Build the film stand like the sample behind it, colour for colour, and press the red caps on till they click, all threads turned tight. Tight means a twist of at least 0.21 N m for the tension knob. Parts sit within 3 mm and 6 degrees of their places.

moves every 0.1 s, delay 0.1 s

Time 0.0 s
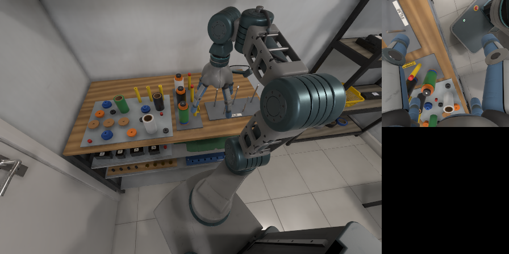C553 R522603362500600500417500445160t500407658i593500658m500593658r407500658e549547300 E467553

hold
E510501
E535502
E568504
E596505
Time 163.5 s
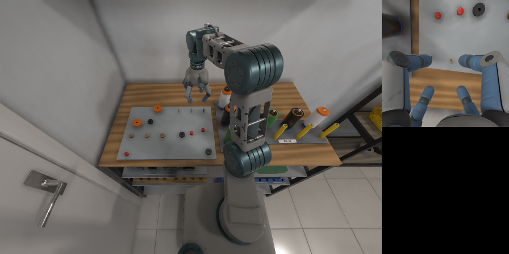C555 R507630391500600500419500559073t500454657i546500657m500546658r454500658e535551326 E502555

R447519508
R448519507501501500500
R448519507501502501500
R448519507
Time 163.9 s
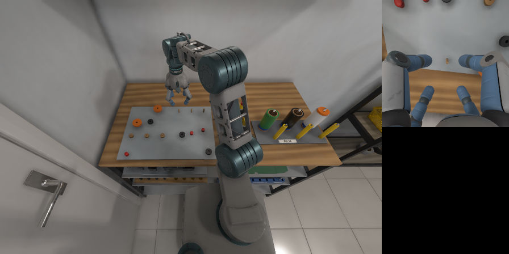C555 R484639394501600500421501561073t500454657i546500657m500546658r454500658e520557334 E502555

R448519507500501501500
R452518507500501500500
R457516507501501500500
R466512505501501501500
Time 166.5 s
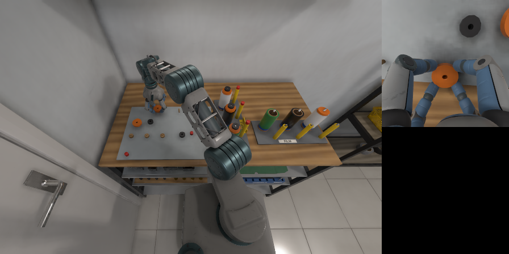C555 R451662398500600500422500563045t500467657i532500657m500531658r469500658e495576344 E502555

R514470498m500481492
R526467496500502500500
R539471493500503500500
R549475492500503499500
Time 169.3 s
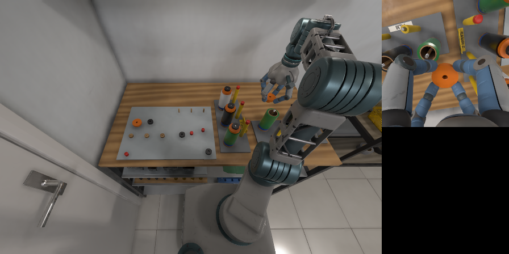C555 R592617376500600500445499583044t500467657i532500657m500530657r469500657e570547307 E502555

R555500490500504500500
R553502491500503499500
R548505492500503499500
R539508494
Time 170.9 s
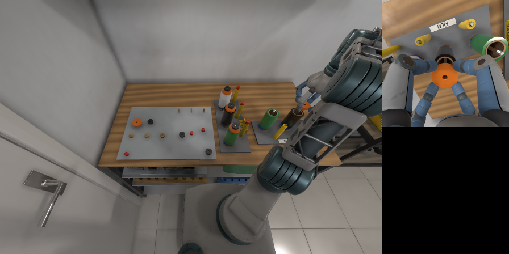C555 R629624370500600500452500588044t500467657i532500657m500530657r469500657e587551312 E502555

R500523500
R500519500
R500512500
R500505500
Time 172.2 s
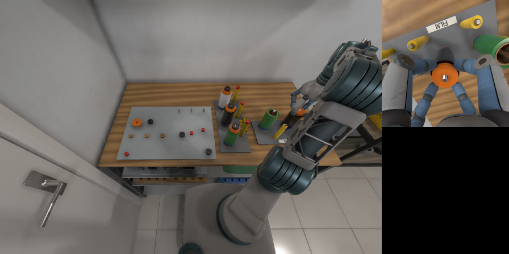C555 R628633370500600500454500589051t500464657i535500658m500533658r466500657e588552313 E502555

R481476501500498500500t500492500i510500500m500511500r490500500
R469474501500498500500i504500500
R457481501500498500500
R448490501500498500500
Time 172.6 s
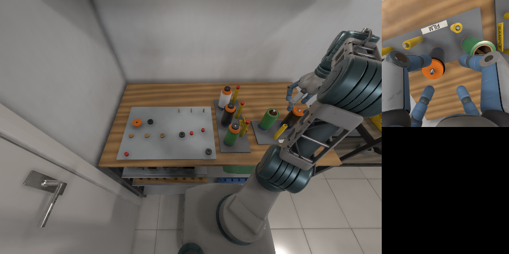C555 R619623370500600500451500587073t500454657i546500658m500546658r454500658e583549310 E502555

R443496501500498500500
R442498501500498501500
R443499501499498501500
R443499501499497501500e482498490
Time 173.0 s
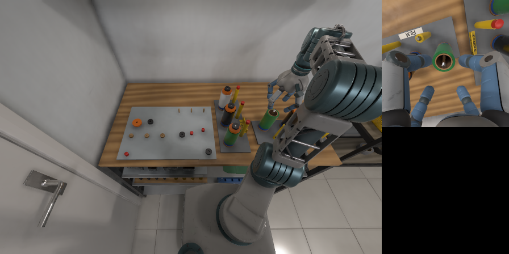C555 R595621370500600501449500586074t500454657i546500658m500546658r454500658e571547304 E502555

R442499501e484499491
R443498501500498501500
R443498502500497500500
R443499501
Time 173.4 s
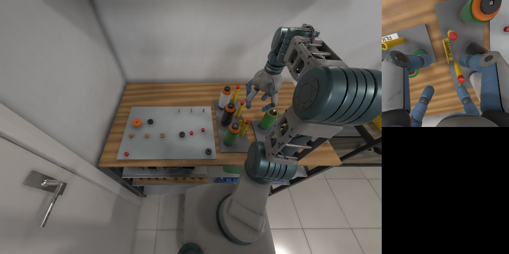C555 R574621371500600500446500584074t500454657i546500658m500546658r454500658e563546300 E502555

R443499501500498501500
R443499501500498501500
R443500501500497501500
R443502501
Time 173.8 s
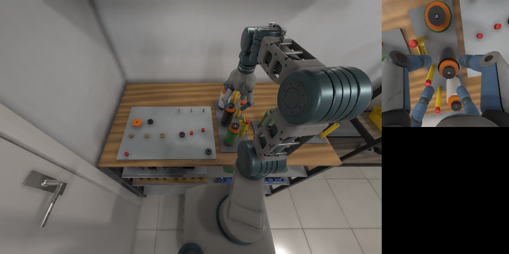C555 R546621371501600500443500582074t500454657i546500658m500546658r454500658e556546299 E502555

R444505501500498501500
R444509501500497500500
R444513501
R444515501500498501500
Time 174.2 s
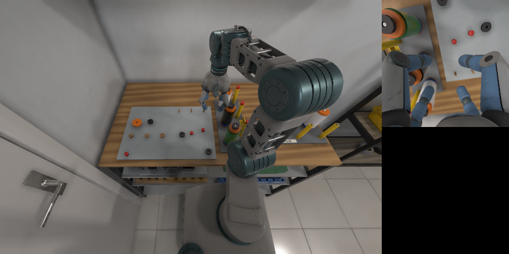C555 R523623371501600500440500580074t500454657i546500658m500546658r454500658e548546303 E502555

R445515501500498501500
R445515501500498501500
R445515501500498501500
R445516501500497501500
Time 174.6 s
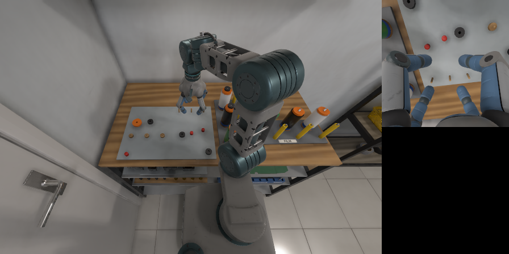C555 R502629371500600500439500579074t500454657i546500658m500546658r454500658e537546310 E502555

R446516501
R446515501501498500500
R445515501501498500500
R445515501500498501500
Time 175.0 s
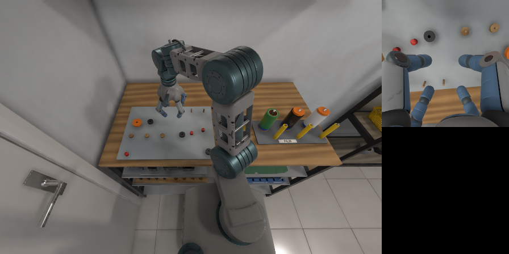C555 R476636371501600500436501577074t500454657i546500658m500546658r454500658e522549318 E502555

R445516502500498501500
R446516501501497501500
R445515501
R446515501500498501500
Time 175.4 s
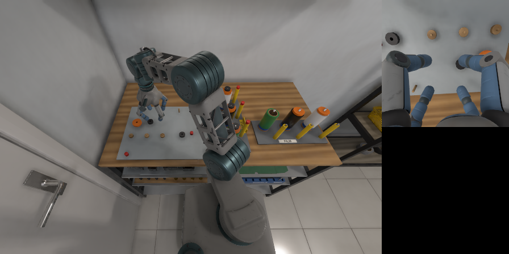C555 R453643371500600500433500574074t500454657i546500658m500546658r454500658e505555324 E502555

R450514501500498500500
R455513501
R464510501501499501500
R475507501501499501500
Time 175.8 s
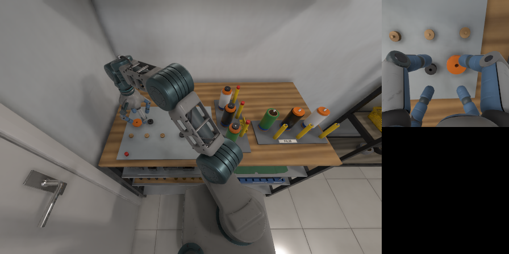C555 R432649371501600499432501573074t500454657i546500658m500546658r454500658e487565327 E502555

R487503501
hold
hold
hold
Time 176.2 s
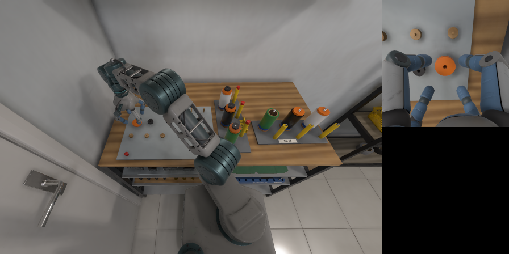C555 R427650372500600500431500573074t500454657i546500658m500546658r454500658e482570328 E502555

hold
R500511500t500504501i494500500m500494500r505500500
R501521500
R501524500t500505500i494500500m500494500r505500500
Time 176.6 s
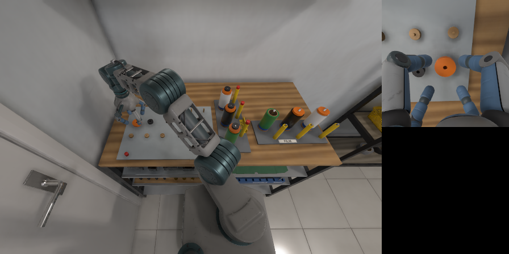C555 R427653372500600500431500573070t500456658i543500658m500544658r456500658e482570328 E502555

R500520500t500506500i494500500m500494500r505500500
R500514499t500506500i494500500m500494500r505500500
R500509500t500506500i494500500m500494500r505500500
R501505500t500506500i494500500m500494500r505500500
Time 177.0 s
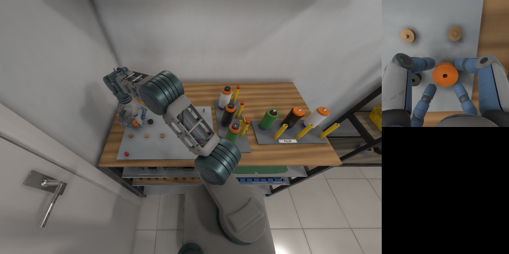C555 R427660372500600500431500573057t500462658i537500658m500538658r461500658e481572329 E502555

Rt500506500i494500500m500494500r505500500
Rt500506500i494500500m500494500r505500500
Rt500501500i498500500m500499500r505500500
R500500500t500504498i495500498m500494498r504500499
Rt500508497i488500495m500487495r511500496
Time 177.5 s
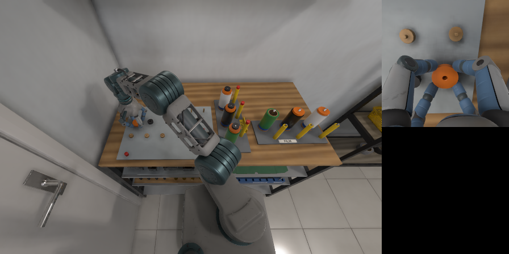C555 R427662372500600500431500573046t500468658i531500658m500532659r466500658e480572330 E502555

Rt500513495i481500492m500480492r517500493
R500496500t500513495i480500492m500479491r519500492
R501489500i481500492
R506479500r518500493
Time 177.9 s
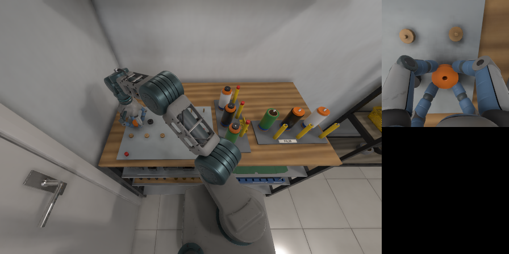C555 R427662372500600500431500573043t500469657i530500657m500531658r468500657e481572329 E502555

R515470499
R528468499500501500500
R542472499500502500500
R551478499499503500500
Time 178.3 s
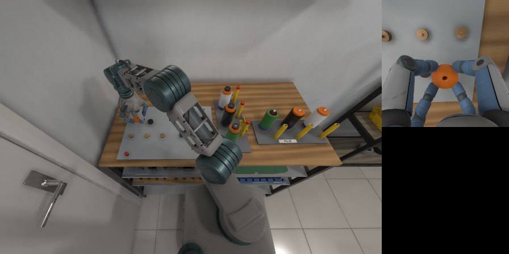C555 R433651371500600501432499573043t500469657i530500657m500531658r468500657e487565327 E502555

R555482498
R555484499499502500500
R555484498500503499500
R555484498500503499500
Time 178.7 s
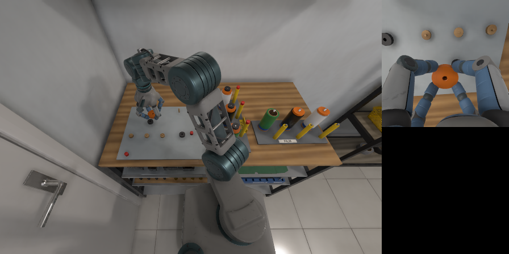C555 R455642371499600500434499575043t500469657i530500657m500531658r468500657e505555323 E502555

R555484498499503499500
R556484499
R556483499499502499500
R555483499500503500500
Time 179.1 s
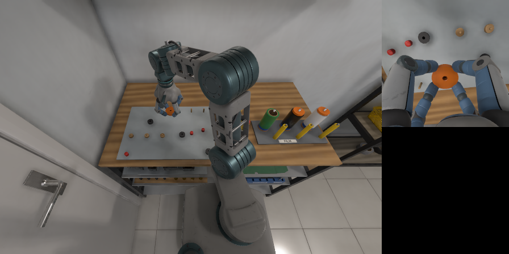C555 R479636371500600500437500578043t500469657i530500657m500531658r468500657e522549317 E502555

R555484499500503500500
R555484498499503499500
R555484498499503499500e532497485
R555484499
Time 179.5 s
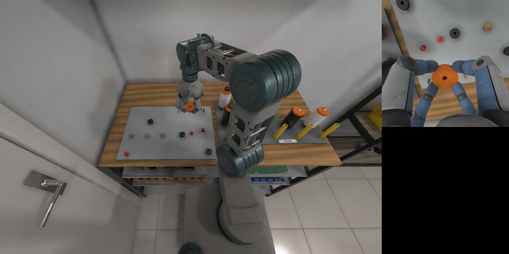C555 R502629370499600500440499580043t500469657i530500657m500531658r468500657e537546309 E502555

R555484499500502500500
R554484499500503499500
R555485498500503499500
R556487499500503499500
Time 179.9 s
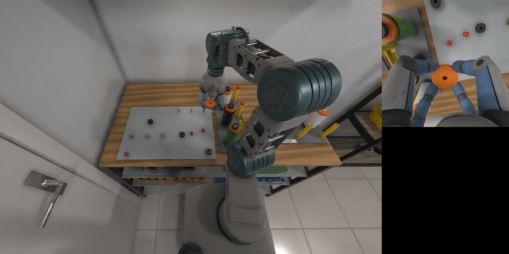C555 R525622370500600500443499582043t500469657i530500657m500531658r468500657e549546302 E502555

R556490499500503500500
R556494499499503500500
R557497498
R557499498500503499500
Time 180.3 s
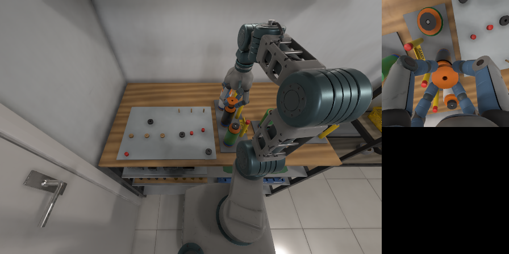C555 R546618370499600501446499584043t500469657i530500657m500531658r468500657e556546298 E502555

R557500498500503499500
R557500499500503499500
R557501499500503499500
R554502499500503500500
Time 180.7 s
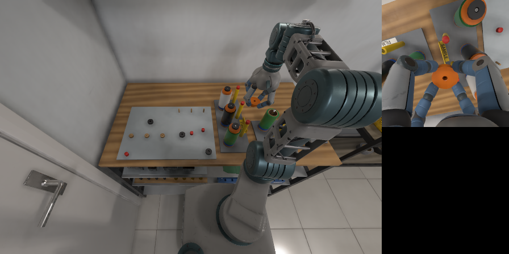C555 R573618369500600500450500586043t500469657i530500657m500531658r468500657e563546298 E502555

R549505499500502500500
R541508499501502499500
R530510499
R518507499500501499500
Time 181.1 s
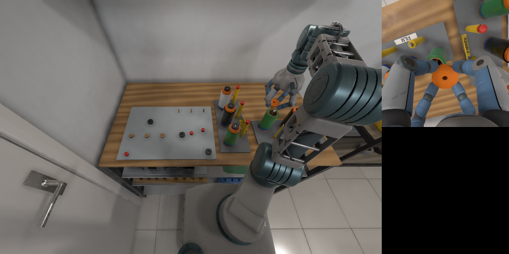C555 R594620369499600500453500588043t500469657i530500657m500531658r468500657e570546301 E502555

R507504500
R501501500
hold
hold
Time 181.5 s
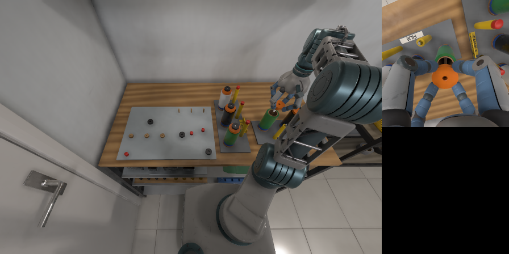C555 R599622369500600500454500589043t500469657i530500657m500531658r468500657e572546303 E502555

R499503501
R499506501
R500510500
R500513500
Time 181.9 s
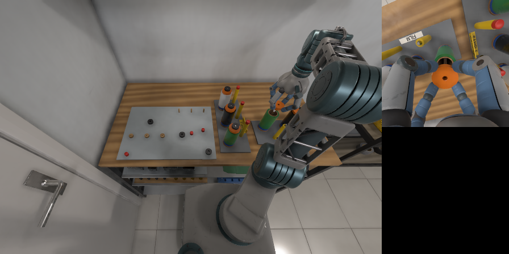C555 R599623369500600500454500589043t500469657i530500657m500531658r468500657e572547303 E502555

R500519500
R500523500
R500519499
R500511499
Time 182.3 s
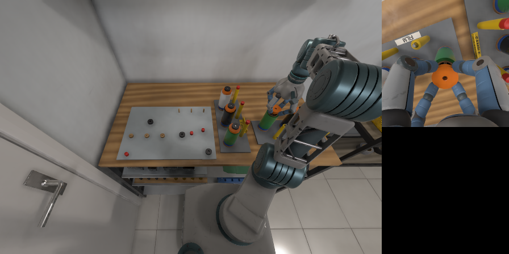C555 R599631369500600500453500589043t500469657i530500657m500531658r468500657e573547304 E502555

R500505500
hold
hold
R500500500500501500500t500509497i486500494m501485494r514500494
R500500500500502500500t500503499i495500498m500495498r505500498
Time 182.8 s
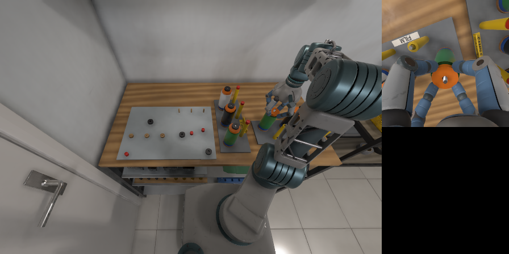C555 R599634369500600500453500589043t500469657i530500657m500531658r468500657e573547305 E502555

Rt500499500i501500500m500501500r499500500
R499498500t500497500i503500500m500503500r497500500
R498492499500499500500t500495500i505500500m500505500r495500500
R495483498500497500500t500492500i509500500m500508500r492500500
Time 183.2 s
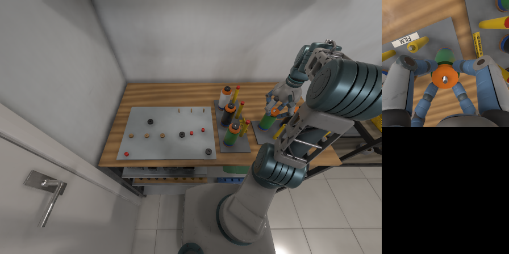C555 R599634369500600500455500589047t500467658i532500658m500533658r466500657e573547305 E502555

R487475494500496500500t500494500i507500500m500506500r495500500
R479470490500496500500t500497500i504500500r498500500
R468474484500495500500
R460483480500493500500
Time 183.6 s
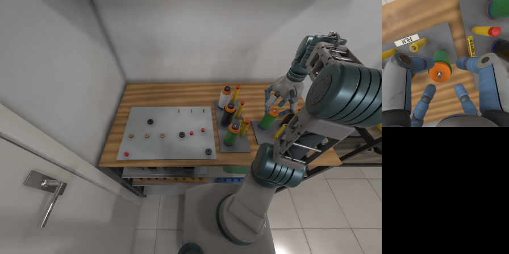C555 R593624366500600500451500587061t500460658i539500658m500540658r460500657e570546299 E502555

R454492478500492500500
R453497477499491501500
R452499477499491501500
R452500477499491501500
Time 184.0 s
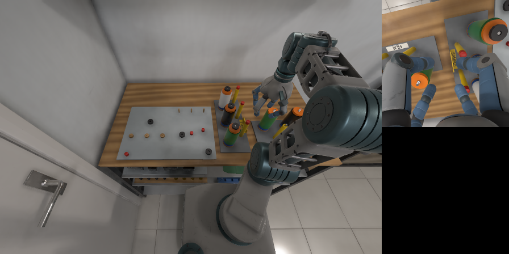C555 R576619357500600501442500581061t500460658i539500658m500540658r460500657e563547286 E502555

R452500476499492500500
R452500476499492500500
R452500477499492501500
R452501477499491501500e506511487
